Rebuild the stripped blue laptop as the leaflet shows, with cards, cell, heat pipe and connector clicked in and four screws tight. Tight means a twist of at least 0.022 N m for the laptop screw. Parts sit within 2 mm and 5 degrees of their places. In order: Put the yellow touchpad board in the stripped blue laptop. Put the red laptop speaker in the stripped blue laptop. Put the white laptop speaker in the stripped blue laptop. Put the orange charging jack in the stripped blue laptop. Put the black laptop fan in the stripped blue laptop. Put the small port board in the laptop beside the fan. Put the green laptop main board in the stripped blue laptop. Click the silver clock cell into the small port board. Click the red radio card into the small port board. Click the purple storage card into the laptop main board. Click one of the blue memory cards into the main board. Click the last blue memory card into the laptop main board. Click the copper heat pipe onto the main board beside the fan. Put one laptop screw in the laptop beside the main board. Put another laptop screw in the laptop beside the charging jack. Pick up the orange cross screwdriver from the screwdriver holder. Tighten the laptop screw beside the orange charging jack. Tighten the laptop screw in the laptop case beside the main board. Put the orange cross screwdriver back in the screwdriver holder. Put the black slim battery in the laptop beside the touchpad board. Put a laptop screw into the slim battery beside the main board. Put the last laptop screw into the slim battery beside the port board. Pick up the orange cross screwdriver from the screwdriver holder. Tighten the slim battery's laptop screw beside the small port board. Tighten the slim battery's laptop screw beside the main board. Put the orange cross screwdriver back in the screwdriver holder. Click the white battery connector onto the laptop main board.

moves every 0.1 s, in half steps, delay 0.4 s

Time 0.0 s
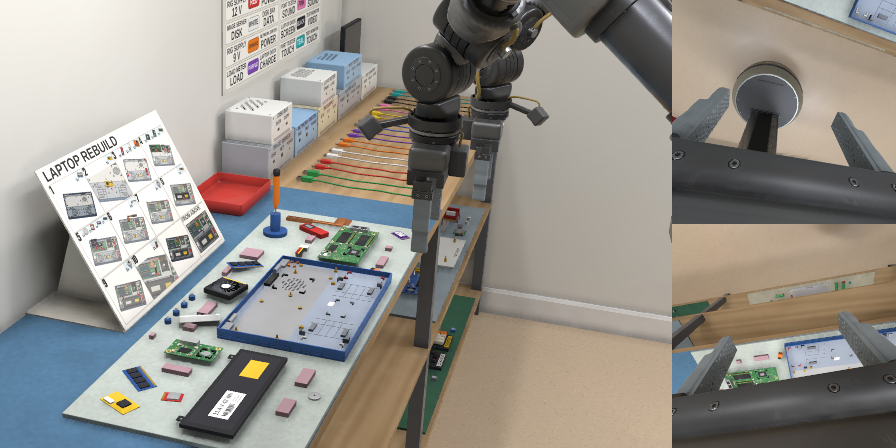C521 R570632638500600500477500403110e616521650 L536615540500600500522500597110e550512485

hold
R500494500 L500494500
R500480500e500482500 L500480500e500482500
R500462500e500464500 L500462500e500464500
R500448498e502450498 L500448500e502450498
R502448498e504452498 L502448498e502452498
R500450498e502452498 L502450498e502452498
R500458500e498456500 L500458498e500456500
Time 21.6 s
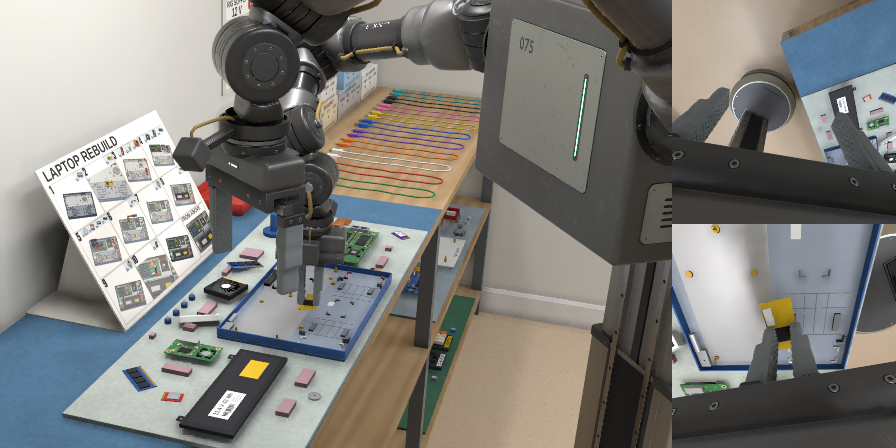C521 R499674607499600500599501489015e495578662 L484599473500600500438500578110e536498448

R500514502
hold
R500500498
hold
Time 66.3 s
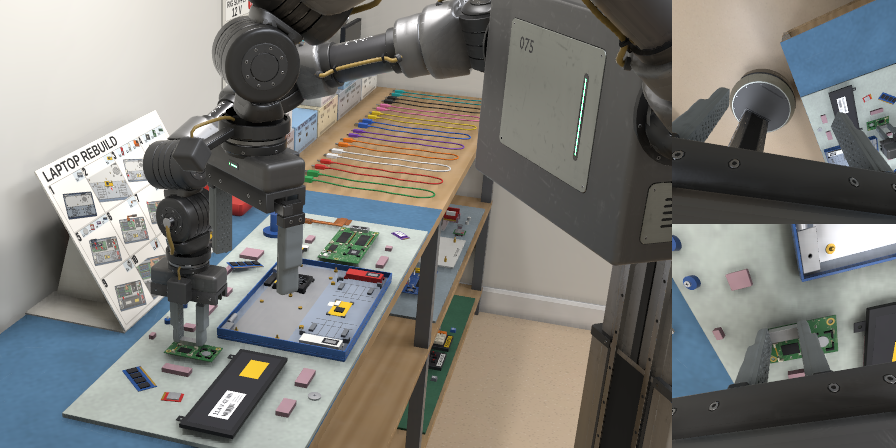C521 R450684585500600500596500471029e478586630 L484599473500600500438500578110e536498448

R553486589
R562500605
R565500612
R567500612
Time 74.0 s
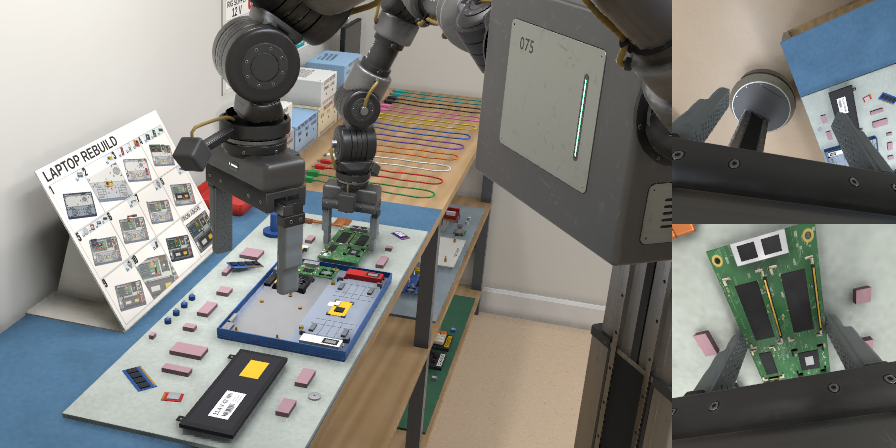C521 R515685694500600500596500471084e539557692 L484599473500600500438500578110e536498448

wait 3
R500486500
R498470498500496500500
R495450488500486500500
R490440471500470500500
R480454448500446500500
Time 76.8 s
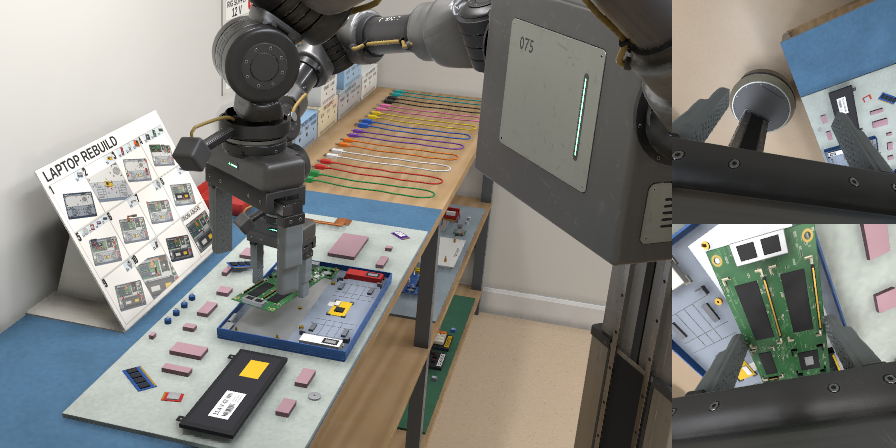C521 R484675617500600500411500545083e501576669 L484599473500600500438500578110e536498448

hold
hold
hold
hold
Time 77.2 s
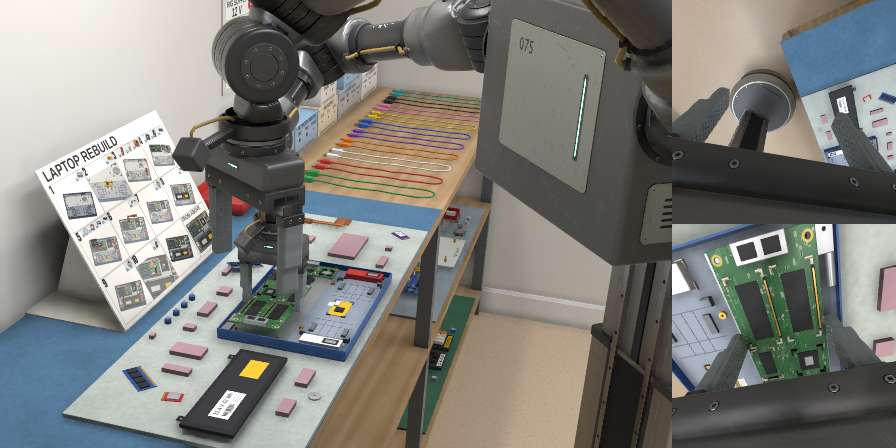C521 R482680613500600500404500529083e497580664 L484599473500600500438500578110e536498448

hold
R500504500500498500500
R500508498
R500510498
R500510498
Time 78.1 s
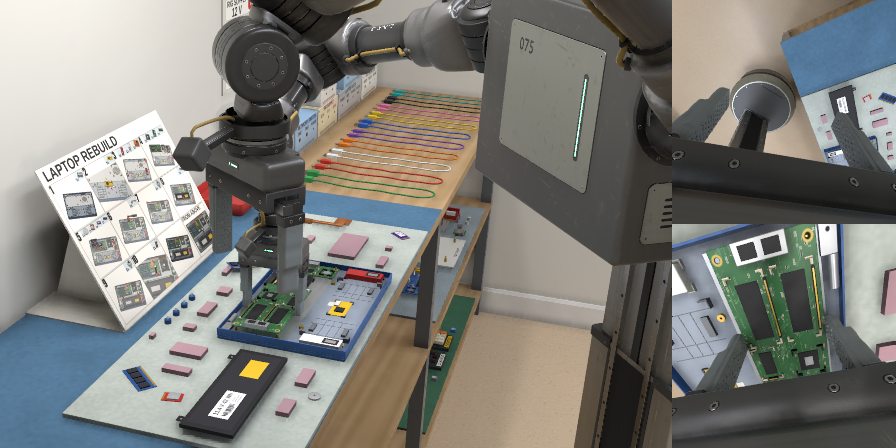C521 R482682612500600499404501528083e497581663 L484599473500600500438500578110e536498448

R500502500
R500500500500498500500
hold
hold
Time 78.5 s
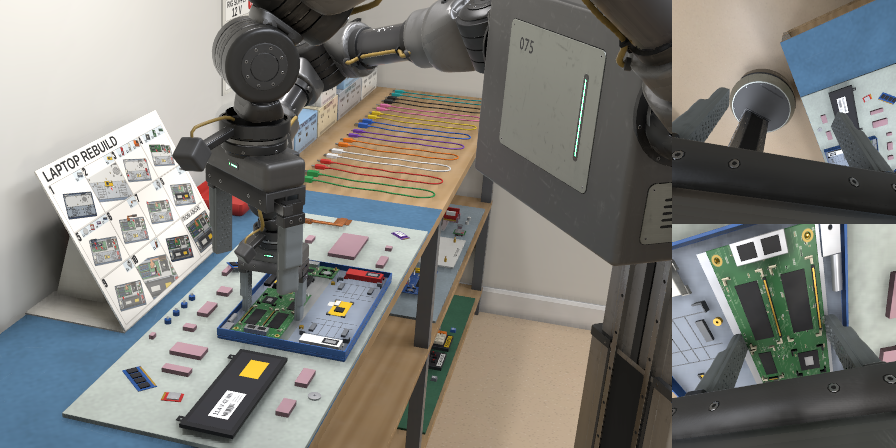C521 R482684612500600499404500528083e497582663 L484599473500600500438500578110e536498448

R500500500
R500502500500500500514
R500502500500500500506
hold
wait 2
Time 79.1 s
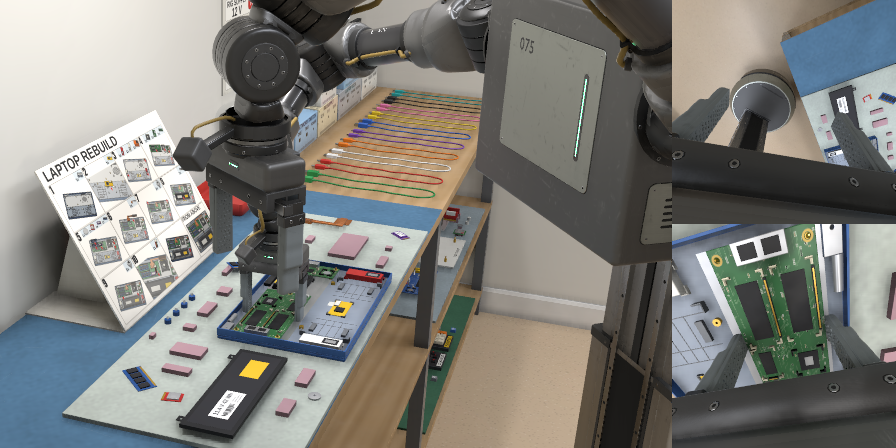C521 R482684612500600500404500528083e497582662 L484599473500600500438500578110e536498448

R500500500
hold
hold
R500496500
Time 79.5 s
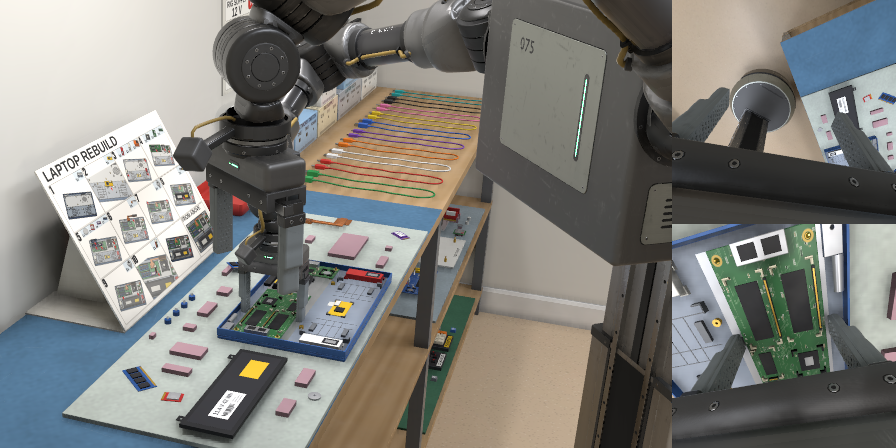C521 R482685612500600500404500528089e497582662 L484599473500600500438500578110e536498448

R500490500
R500478500
R502468498
R503458490500506500500
R508456479500516500460
R516468455500534500460
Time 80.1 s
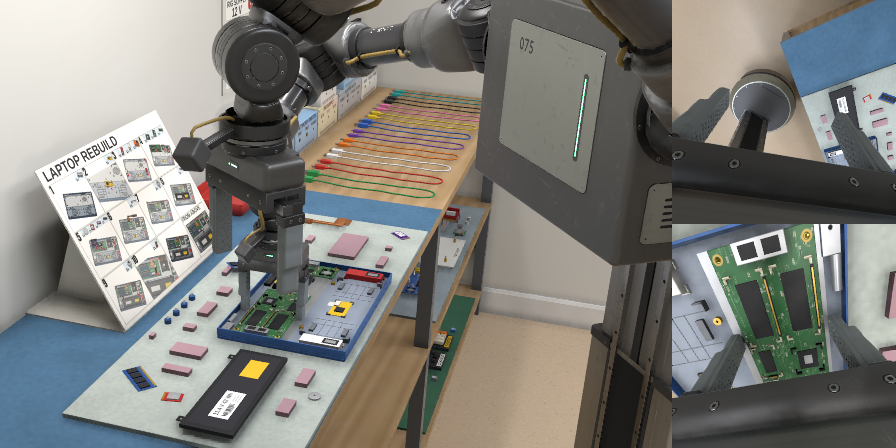C521 R482683613500600500404500528089e497582663 L484599473500600500438500578110e536498448

R524486430500550500460
R530498406500568500460e448524423
R535500389500582498460e434518398
R538500383500588498500e428506374
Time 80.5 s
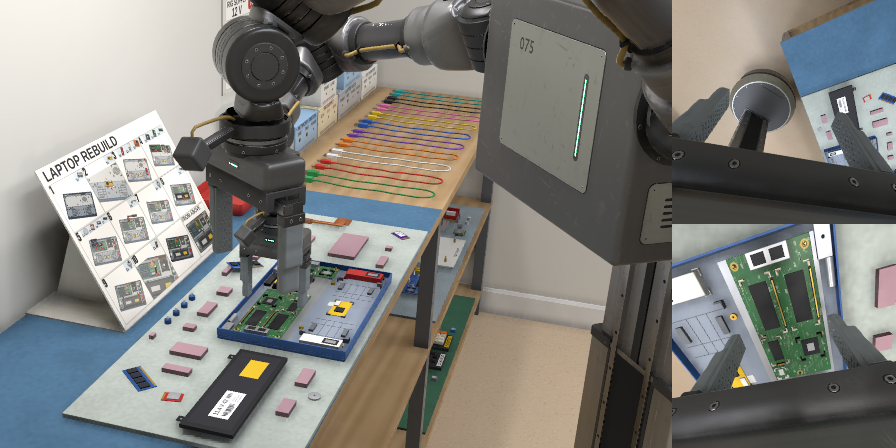C521 R483675610500600499406500535089e496579663 L484599473500600500438500578110e536498448

R540500381502590498500e427496360
R542500381502592500500e436492348
R540500383500590500500e450488347
R537502389500584500500e470500357
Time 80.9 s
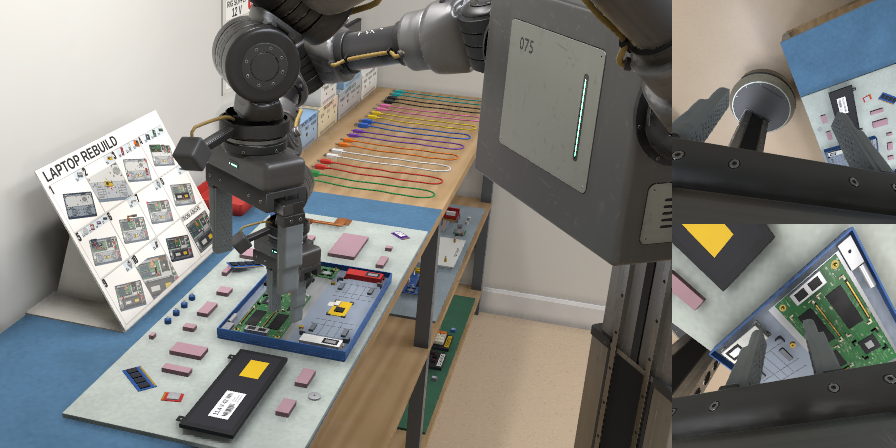C521 R489675591500600499434501575034e487582650 L484599473500600500438500578110e536498448

R534508400500578500500e481498370
R528520424500560500500e494510399
R518528449500540500500e503518436
R510528475500522498500
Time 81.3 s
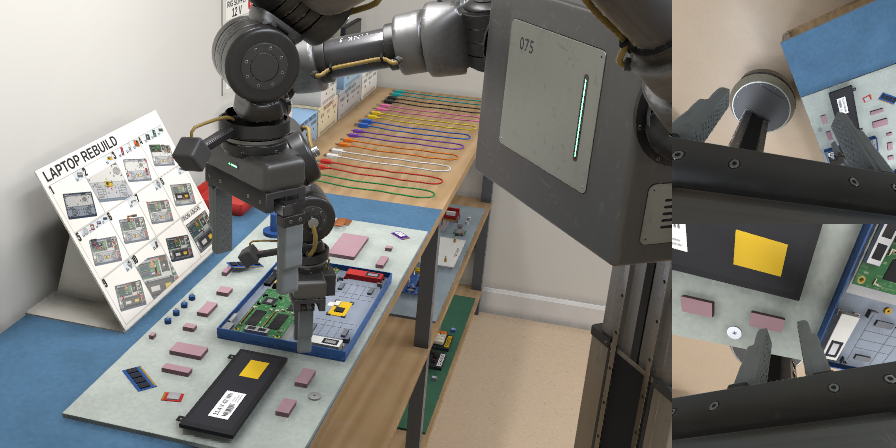C521 R496675567500600500489500599030e474581621 L484599472500600500438500578110e536498448

R503520490
R500510500
hold
hold
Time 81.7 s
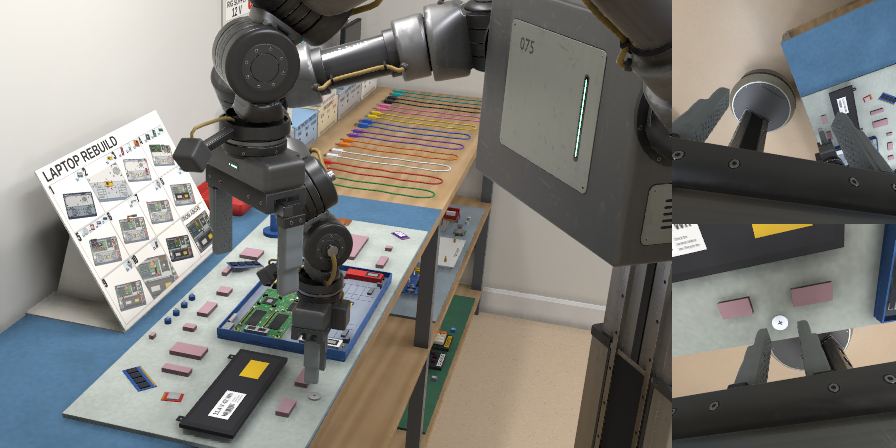C521 R501679553500600501526499597030e472583600 L484599472500600500438500578110e536498448

hold
hold
R500500500
hold
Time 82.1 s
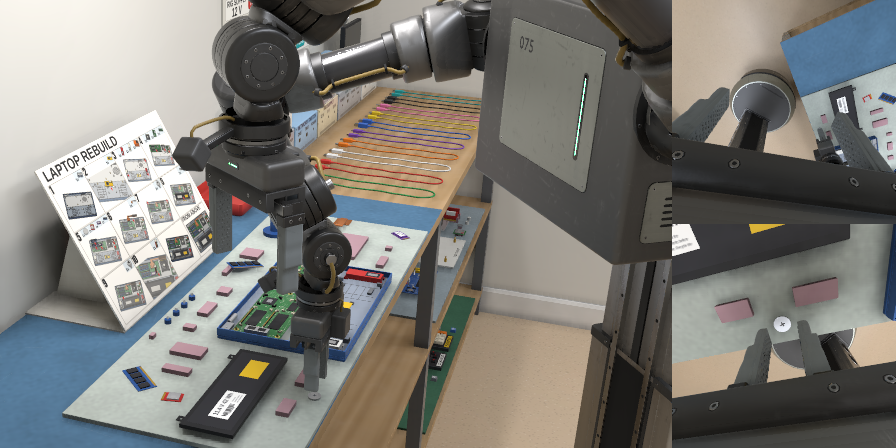C521 R501681553500600500528500596030e473585599 L484599473500600500438500578110e536498448

hold
R500502498500488502495
R500506498500474502500
R498510498500458500500
R498514500500450500500
R498518500500462500500
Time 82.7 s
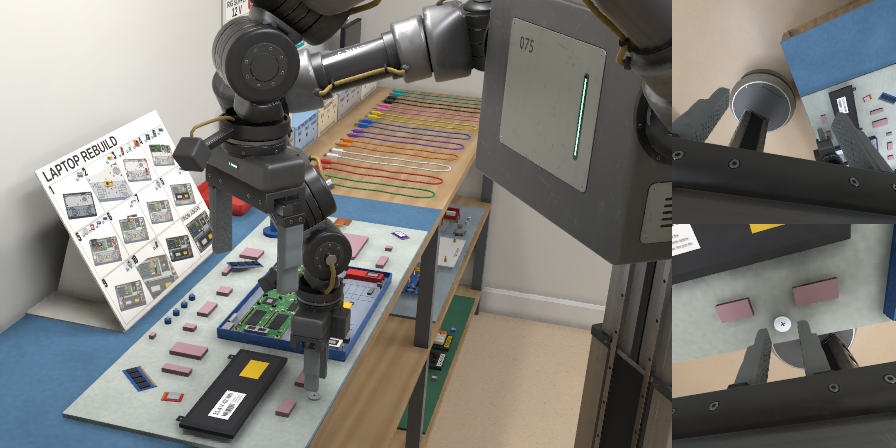C521 R501681553500600500528500596030e473585599 L484599473500600500438500578110e536498448

R500520500500480500500
R498516500
R500512500
hold
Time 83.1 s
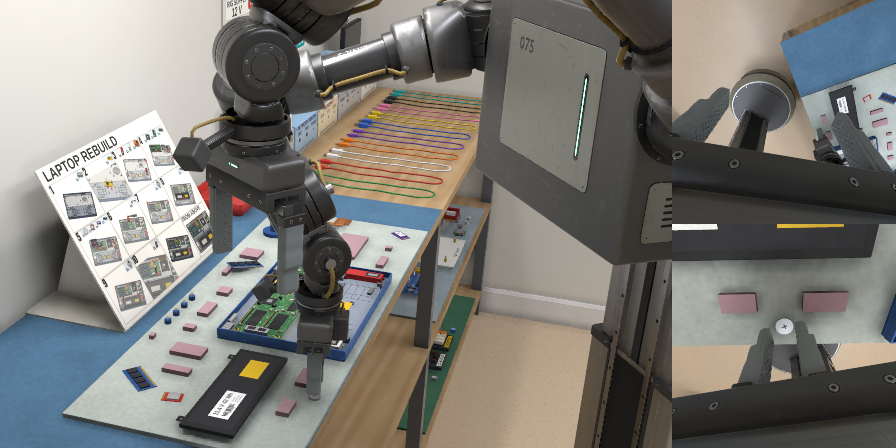C521 R501683552500600500503500600025e473586598 L484599472500600500438500578110e536498448

hold
hold
R500500500500500500503
hold
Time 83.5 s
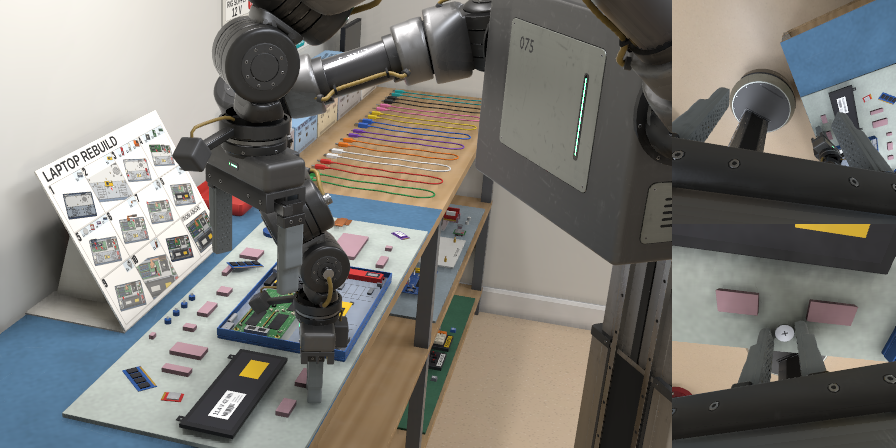C521 R501686552500600500494500600025e474588598 L484599472500600500438500578110e536498448

R500500500500500500489
hold
hold
hold
hold
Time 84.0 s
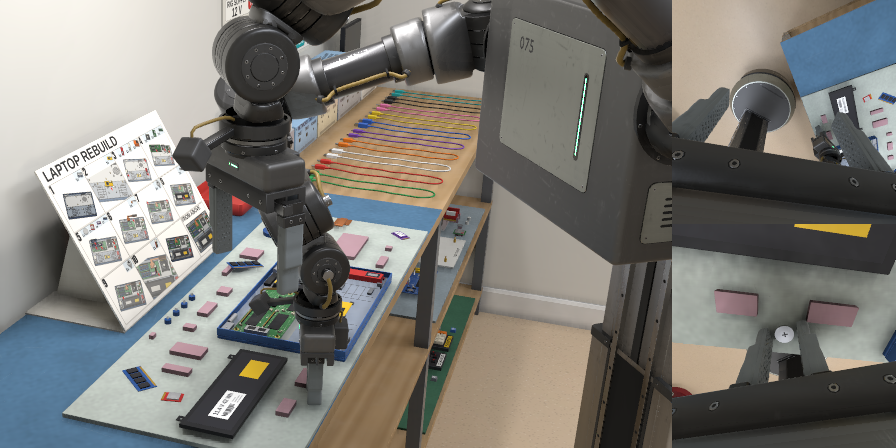C521 R501686552500600500494500600028e474588598 L484599473500600500438500578110e536498448

R500500500500500500493
R500500500500500500504
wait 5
R502484500
R502468502500502500500
R501448514500508500500
R501440532500518500500
R503452564500534500500e491462559
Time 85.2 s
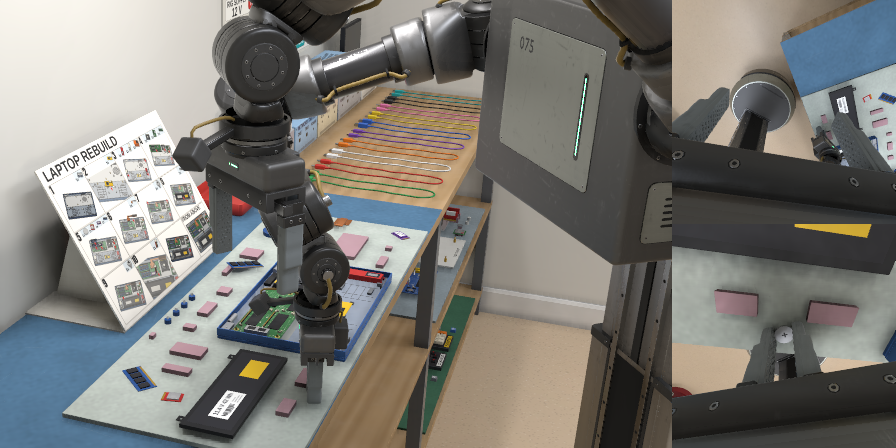C521 R501687552500600500494500600019e474588598 L484599473500600500438500578110e536498448

R502474593500548500500e500476592
R502494617500560500500e514490622
R503500629500568500500e529496641
R505502633500570500500e542492650
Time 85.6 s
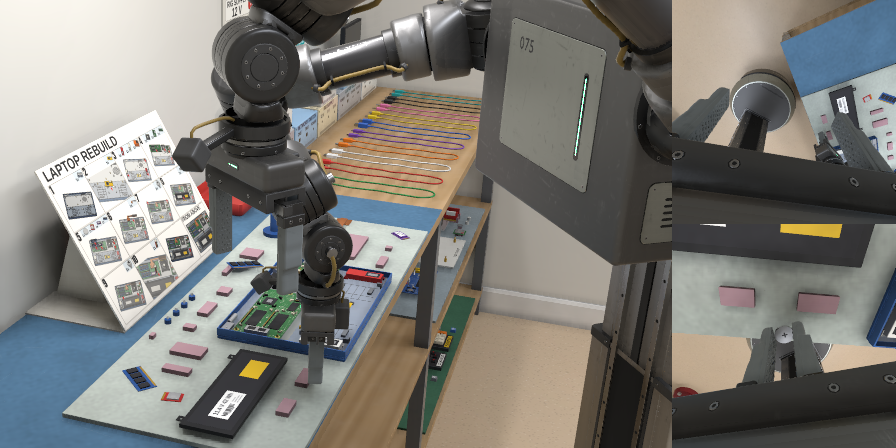C521 R501678555500600500500500600019e472582601 L484599472500600500438500578110e536498448

R505500633500570500500e555484655
R505498631500570498500
R505498629500570498500
R505500631500570500500
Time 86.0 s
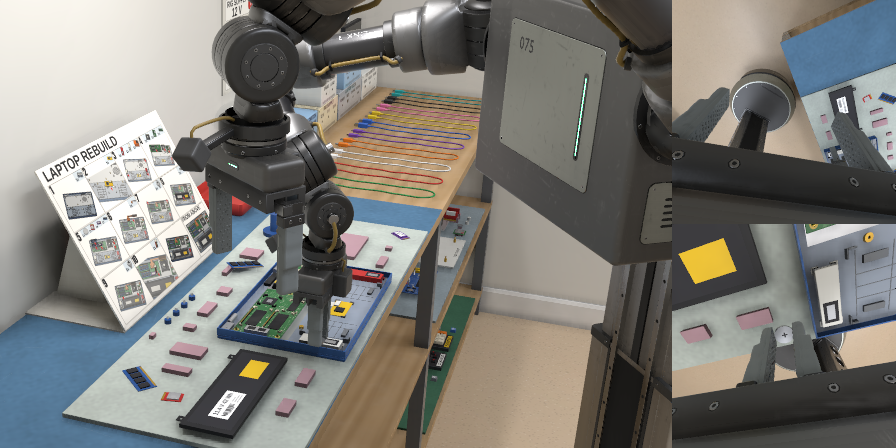C521 R502674576499600500538500592019e474579624 L484599472500600500438500578110e536498448

R503500633502570500500
R503500633500570500500
R505500633500570500500
R505500633500570502500
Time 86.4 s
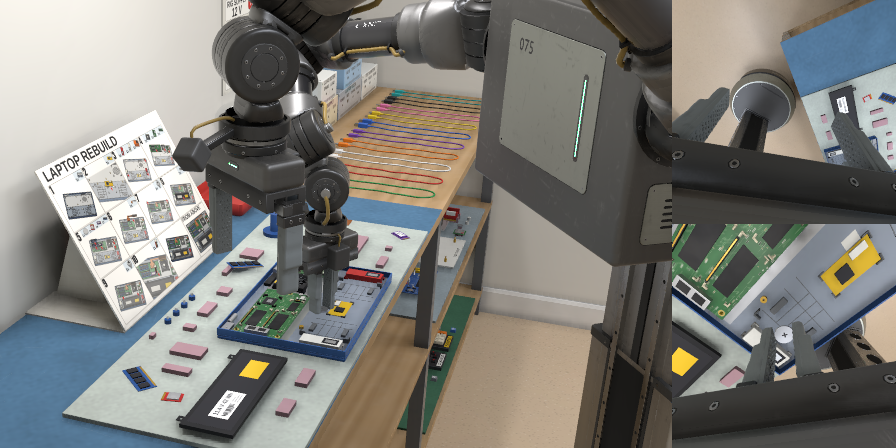C521 R503674603500600500577500563019e488575655 L484599472500600500438500578110e536498448

R504500627502568502500
R503510611500558500500
R501518586500546500500
R502522554500528500500
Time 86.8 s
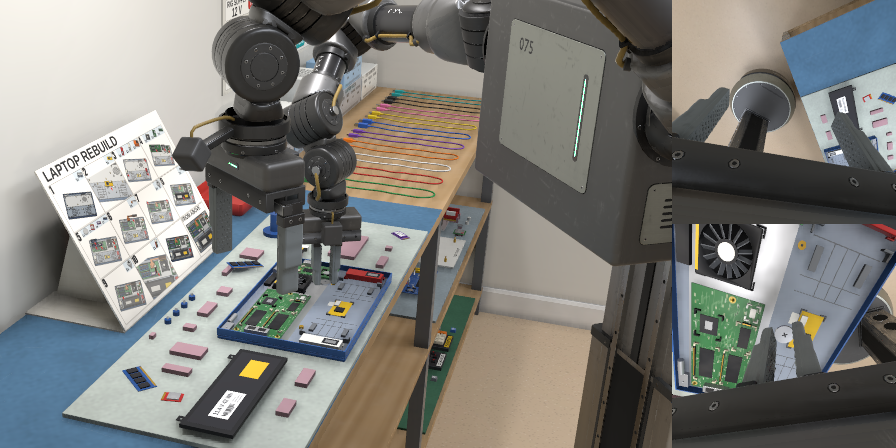C521 R504674629500600500598500519019e512569679 L484599473500600500438500578110e536498448

R500518526502514500500
R499512508502506500500
R500504502
hold
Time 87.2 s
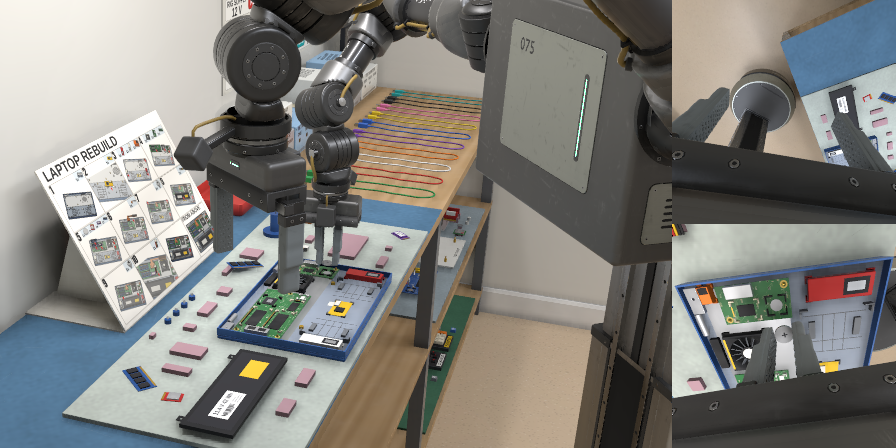C521 R505676652500600500598500478019e529563688 L484599473500600500438500578110e536498448

hold
hold
hold
R500504498
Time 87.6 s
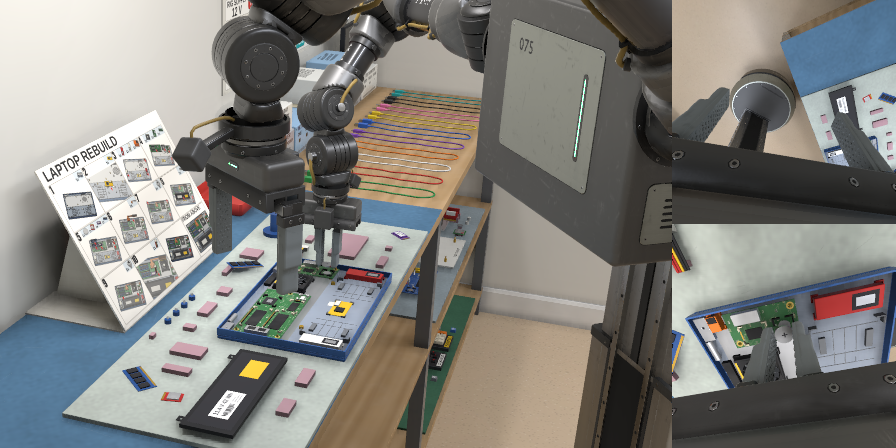C521 R504679655500600501596500472019e529563688 L484599473500600500438500578110e536498448

R500510498
R500514500
R500514502
R500514502
R500512500
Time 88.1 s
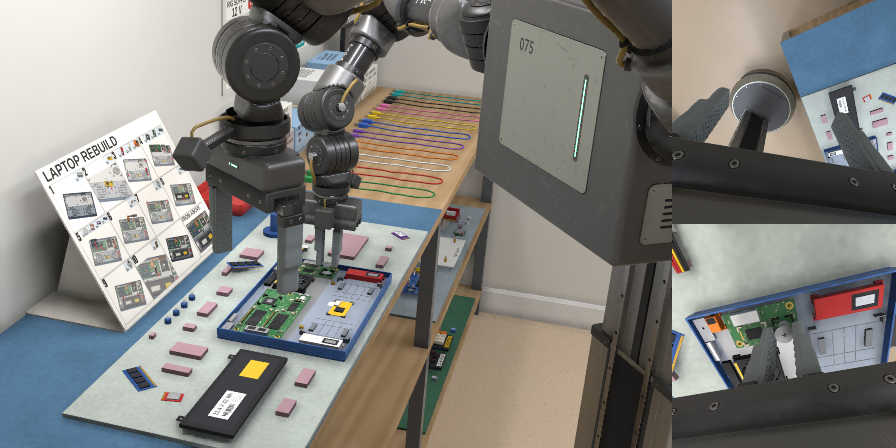C521 R505679655500600501596500472019e529563688 L484599473500600500438500578110e536498448

R500510498
R500506498
hold
R500506498498500500500
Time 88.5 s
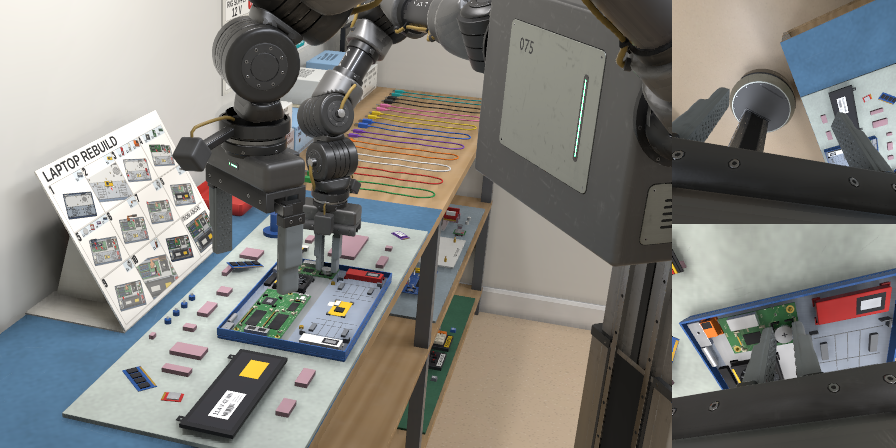C521 R504682655500600501596500472019e527564687 L484599473500600500438500578110e536498448

hold
R500502498
hold
hold
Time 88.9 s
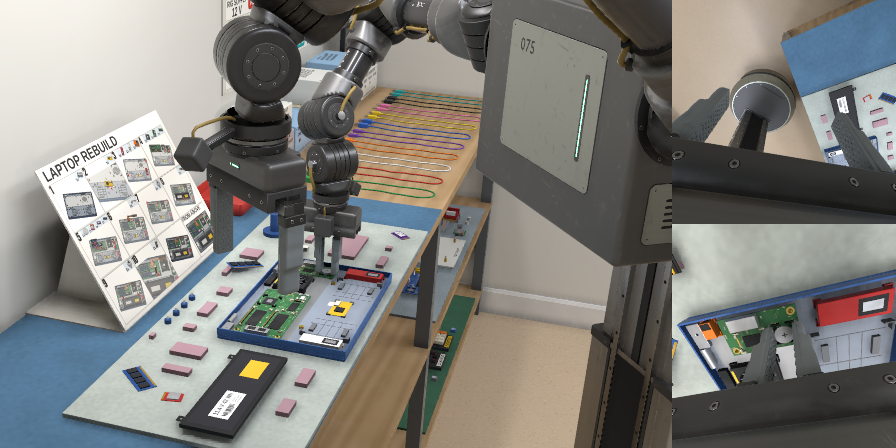C521 R504683655500600501596501472019e527565687 L484599472500600500438500578110e536498448

R500500500
R500500500500500500515
R500500500500500500507
hold
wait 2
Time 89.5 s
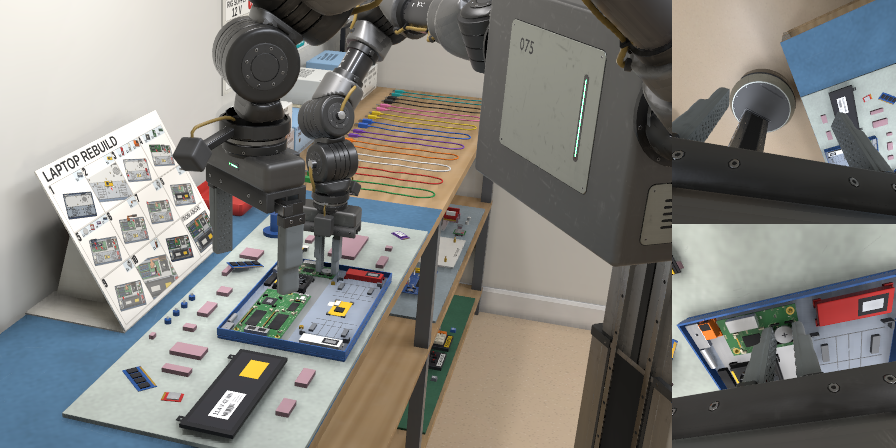C521 R504683655500600500596500472019e527564687 L484599473500600500438500578110e536498448

hold
R500496498
R500492498
R500490500
R500492500
R500494500
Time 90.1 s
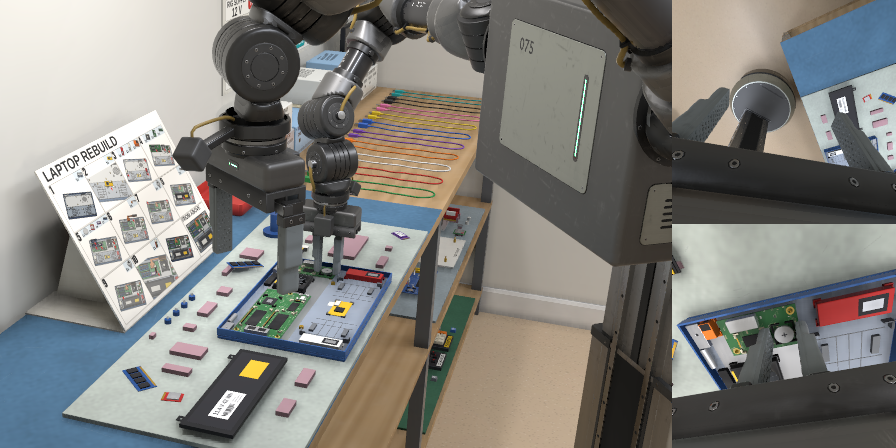C521 R504683655500600500596500472026e527564687 L484599473500600500438500578110e536498448

hold
hold
hold
R500500498500500500481
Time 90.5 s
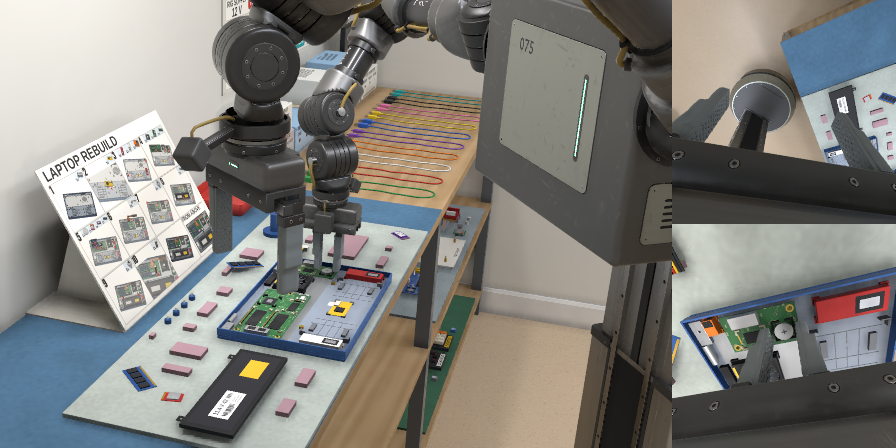C521 R504681655500600500596500472026e528564688 L484599473500600500438500578110e536498448

hold
hold
hold
hold
hold
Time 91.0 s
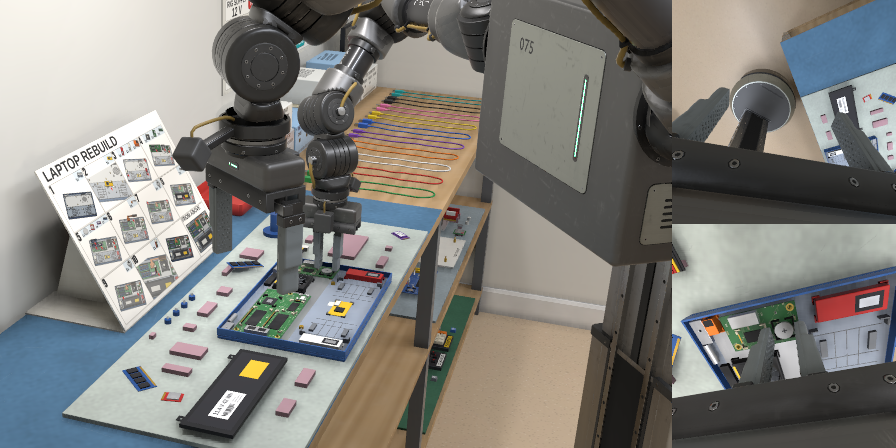C521 R504681655500600500596500472016e528564688 L484599473500600500438500578110e536498448

R500502500
R500506500
R502510500
R502512500
R500510500
hold
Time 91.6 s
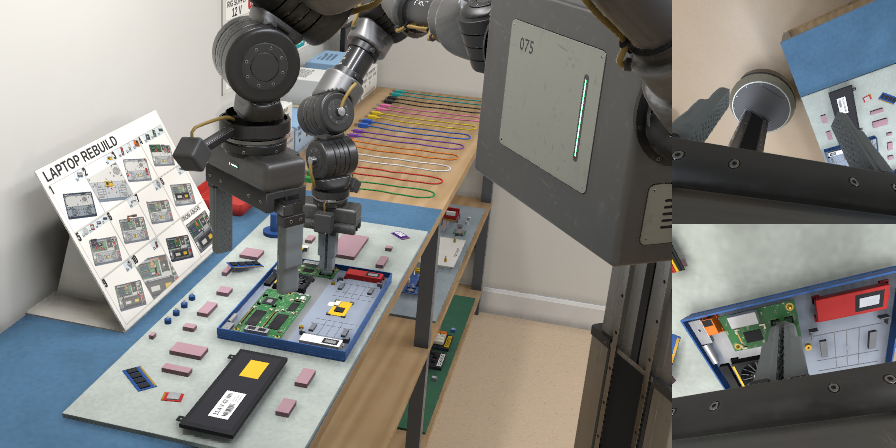C521 R504681655500600500596500472003e528564688 L484599473500600500438500578110e536498448

R500504500
R500502500
R500500500
hold
